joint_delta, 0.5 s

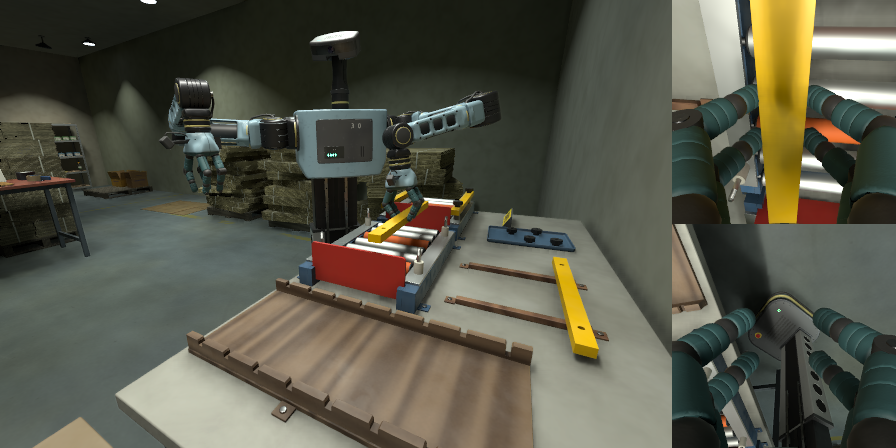R joints 81 100 -64 122 -79 104 -16, 332 -420 261, 0 0 -100, -78 -63 0, 39, tips 19 -28 131, 19 28 131, -19 28 131, -19 -28 131. L joints 105 38 -108 126 -91 81 -46, 370 109 152, 9 9 -99, -67 -73 -12, 25, tips 19 20 129, 19 -21 130, -19 -21 130, -19 21 130. Torso joints 809. Base. Camera 1154 -250 379, -94 19 -28, 20 98 -3

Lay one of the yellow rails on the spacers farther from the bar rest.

R500500500500500500500499i500500500m500500500r500499500 L487259555535531499774485t500479490i500535481m500535481r500465482 B500500500
